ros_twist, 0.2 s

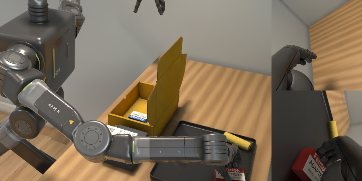R 691 -198 25, 47 5 -88, -11 99 0, 45, tips 15 14 124, 21 74 125, 4 75 124, -13 73 122, -28 71 109. L 316 465 302, 0 0 -100, -100 0 0, 96, tips 15 12 123, 21 -106 124, 4 -106 125, -13 -107 122, -28 -104 102. Base. Camera 563 -978 753, -18 84 -51, 98 21 1

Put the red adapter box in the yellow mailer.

right_twist: {linear: {x: -0.001, y: 0.000, z: 0.003}, angular: {x: 0.00, y: 0.00, z: 0.00}}
right_gripper: {position: 0.030}
right_thumb: {thumb_x: 0.001, thumb_y: 0.005, thumb_z: -0.001}
right_index: {index_x: 0.000, index_y: 0.000, index_z: 0.000}
right_middle: {middle_x: 0.000, middle_y: -0.006, middle_z: 0.001}
right_ring: {ring_x: 0.000, ring_y: 0.000, ring_z: 0.000}
right_little: {little_x: 0.000, little_y: -0.006, little_z: 0.000}
left_twist: {linear: {x: 0.000, y: 0.000, z: 0.000}, angular: {x: 0.00, y: 0.00, z: 0.00}}
left_gripper: {position: 0.096}
left_thumb: {thumb_x: 0.000, thumb_y: 0.000, thumb_z: 0.000}
left_index: {index_x: 0.000, index_y: 0.000, index_z: 0.000}
left_middle: {middle_x: 0.000, middle_y: 0.000, middle_z: 0.000}
left_ring: {ring_x: 0.000, ring_y: 0.000, ring_z: 0.000}
left_little: {little_x: 0.000, little_y: 0.000, little_z: 0.000}
cmd_vel: {linear: {x: 0.000, y: 0.000}, angular: {z: 0.00}}
